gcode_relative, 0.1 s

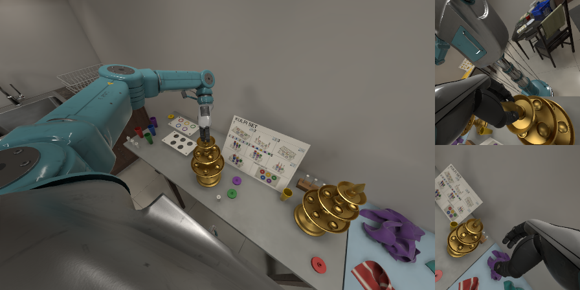R 410 -346 492, 0 0 -100, 98 20 0, 42, tips 15 18 124, 24 75 125, 7 75 125. L 424 352 334, 1 -1 -100, 74 67 0, 19, tips 16 -29 124, 24 -63 125, 6 -64 125. Base. Head 35 47. Camera 82 46 775, 55 39 -74, 58 -82 0

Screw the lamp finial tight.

T1 G91 G1 X0.0 Y0.0 Z0.0 A0.0 B0.0 C0.0 S42.1
T2 G91 G1 X-0.1 Y0.4 Z0.0 A-0.1 B0.0 C-8.0 S4.0
